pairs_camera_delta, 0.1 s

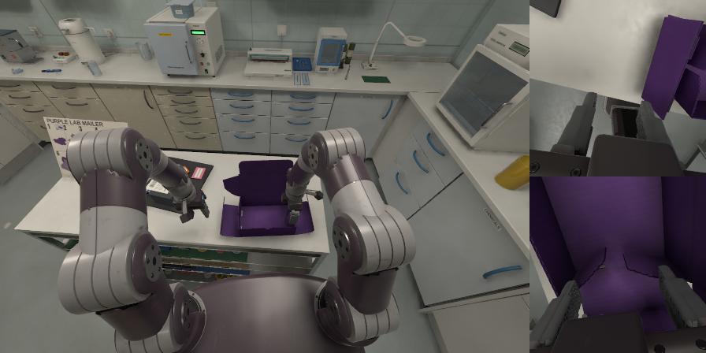R 111 141 831, 1 62 78, -4 -78 62, 90. L -248 142 756, 8 63 78, 100 -8 -3, 48. Base. Camera 816, 0 -64 -77

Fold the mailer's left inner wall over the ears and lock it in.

R: position x=-1 y=+8 z=+8 rotation rx=+0.4 ry=-0.1 rz=+0.6 grip=+1 | L: position x=+0 y=+0 z=+1 rotation rx=+0.0 ry=-0.1 rz=+0.5 | base forward=+0 left=+0 turn_left=+0.0
